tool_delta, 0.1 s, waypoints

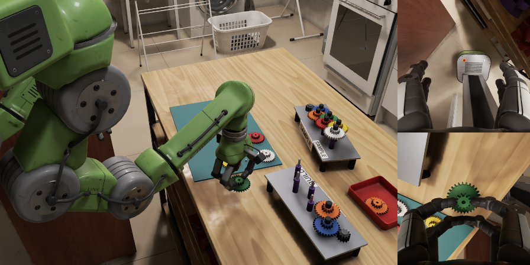R 66 697 704, 1 100 0, -70 1 -71, 21, tips 18 -18 130, 18 19 130, -18 6 129, -18 -5 130. L -366 656 902, 0 100 0, 90 0 -44, 126, tips 18 74 147, 18 -74 147, -18 -74 147, -18 74 147. Base. Camera 762, -2 61 79, 100 4 0

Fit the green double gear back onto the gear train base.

R537485464499500500486t500508496i500486493m500490494r500510494 L500501500500500500500 B500500500
